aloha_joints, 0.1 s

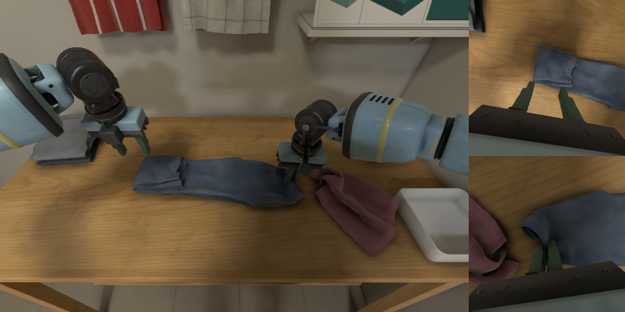R joints 113 27 -105 76 -85 70 -132, 587 -159 32, 0 9 -100, 1 100 9, 7. L joints 112 43 -82 92 80 -88 48, 586 244 151, 17 -1 -98, 0 -100 1, 49. Torso joints 412. Base. Head 0 45. Camera 192 0 521, 71 0 -71, 0 -100 0
[1.946, 0.748, -1.423, 1.607, 1.391, -1.544, 0.846, 0.44, 1.981, 0.478, -1.829, 1.325, -1.475, 1.227, -2.305, 0.07, 0.412, 0.000, 0.000, 0.000, -0.001, 0.784]

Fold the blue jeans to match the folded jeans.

[1.946, 0.748, -1.423, 1.607, 1.391, -1.543, 0.846, 0.44, 1.992, 0.482, -1.823, 1.332, -1.468, 1.240, -2.302, 0.05, 0.412, 0.000, 0.000, 0.000, -0.001, 0.783]
